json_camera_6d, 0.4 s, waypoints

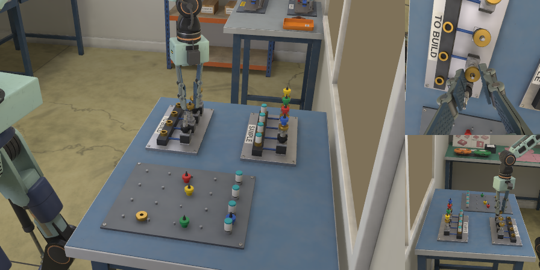R -36 -98 1282, 0 86 51, 95 -15 26, 25. Base. Camera 673, 0 -86 -51
{"arm": {"position": [-0.036, -0.098, 1.282], "rotation": [-0.303, -0.487, 0.819, 0.953, -0.153, 0.262], "gripper": 0.025}, "base": [0.000, 0.000, 0.000]}

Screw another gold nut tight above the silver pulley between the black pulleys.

{"arm": {"position": [-0.035, -0.096, 1.283], "rotation": [0.558, -0.424, 0.713, 0.830, 0.283, -0.481], "gripper": 0.017}, "base": [0.000, 0.000, 0.000]}
